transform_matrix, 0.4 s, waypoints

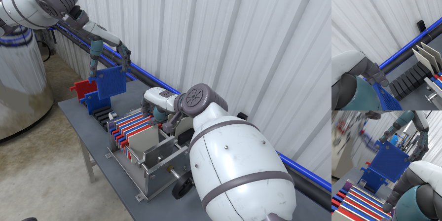R 631 -60 209, 2 39 -92, 4 92 40, 3, tips 21 41 153, 24 75 154, 9 55 93. L 609 153 312, 2 0 -100, -99 12 -2, 107, tips 21 7 154, 30 -112 156, 6 -130 154. Base. Camera 323 -443 605, 57 57 -59, 74 -66 9
right matrix: -0.999 0.038 0.018 0.631 0.042 0.918 0.395 -0.060 -0.001 0.395 -0.919 0.209; gripper: 0.003; thumb: 0.021 0.041 0.153; index: 0.024 0.075 0.154; middle: 0.009 0.055 0.093
left matrix: -0.123 -0.992 0.020 0.609 -0.992 0.123 -0.001 0.153 -0.001 -0.020 -1.000 0.312; gripper: 0.107; thumb: 0.021 0.007 0.154; index: 0.030 -0.112 0.156; middle: 0.006 -0.130 0.154
base: 0.000 0.000 0.000

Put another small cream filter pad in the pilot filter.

right matrix: -0.987 0.160 0.026 0.767 0.162 0.968 0.194 -0.034 0.006 0.196 -0.981 0.205; middle: 0.009 0.055 0.092
left matrix: -0.131 -0.991 0.018 0.608 -0.991 0.131 0.001 0.008 -0.003 -0.017 -1.000 0.311; gripper: 0.093; thumb: 0.020 -0.001 0.155; index: 0.030 -0.111 0.156; middle: 0.007 -0.120 0.155
